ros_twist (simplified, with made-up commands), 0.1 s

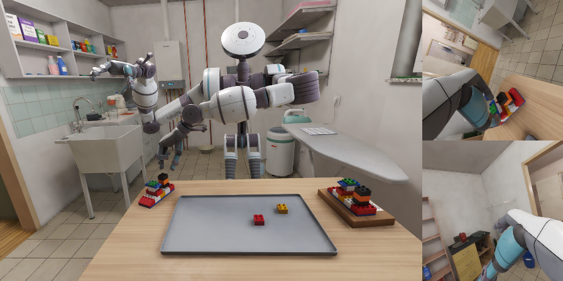R 567 -548 495, 82 20 -54, 45 -80 39, 119, tips 21 -14 152, 30 130 154, 6 130 155. L 614 -348 132, 46 -12 -88, 38 92 7, 24, tips 21 -28 153, 22 -89 155, 9 -55 93. Camera 1380 -53 482, -95 -12 -29, -11 99 -5

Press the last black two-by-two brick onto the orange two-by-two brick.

right_twist: {linear: {x: 0.000, y: 0.000, z: 0.000}, angular: {x: 0.00, y: 0.00, z: 0.00}}
right_gripper: {position: 0.119}
right_thumb: {thumb_x: 0.000, thumb_y: 0.000, thumb_z: 0.000}
right_index: {index_x: 0.000, index_y: 0.000, index_z: 0.000}
right_middle: {middle_x: 0.000, middle_y: 0.000, middle_z: 0.000}
left_twist: {linear: {x: 0.001, y: 0.001, z: 0.070}, angular: {x: 0.00, y: 0.00, z: 0.00}}
left_gripper: {position: 0.034}
left_thumb: {thumb_x: 0.000, thumb_y: 0.040, thumb_z: 0.000}
left_index: {index_x: 0.000, index_y: -0.040, index_z: 0.000}
left_middle: {middle_x: 0.000, middle_y: 0.000, middle_z: 0.000}
